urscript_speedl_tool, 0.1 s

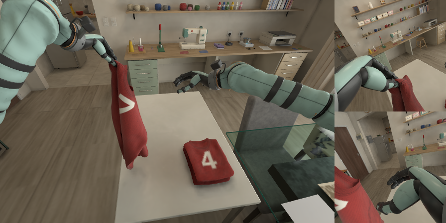R 40 273 474, -87 48 -13, -14 0 99, 44, tips 12 11 104, 18 67 105, 3 68 105. L -163 179 455, 46 87 18, 8 16 -98, 0, tips 13 -34 105, 18 -42 106, 4 -39 105. Base. Head -8 38. Camera 737, 0 64 77, 100 0 0

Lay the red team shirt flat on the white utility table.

speedl(in_tool([-0.016, -0.007, 0.014, 0.00, 0.07, 0.00]), a=5) # right
rq_move(114) # right
set_thumb([0.000, 0.000, 0.000]) # right
set_index([0.000, 0.000, 0.000]) # right
set_middle([0.000, 0.000, 0.000]) # right
speedl(in_tool([0.022, 0.014, 0.007, -0.25, 0.01, 0.42]), a=5) # left
rq_move(255) # left
set_thumb([0.000, 0.000, 0.000]) # left
set_index([0.000, 0.000, 0.000]) # left
set_middle([0.000, 0.000, 0.000]) # left
set_base([0.000, 0.000, 0.00])
set_head([0.00, 0.00])
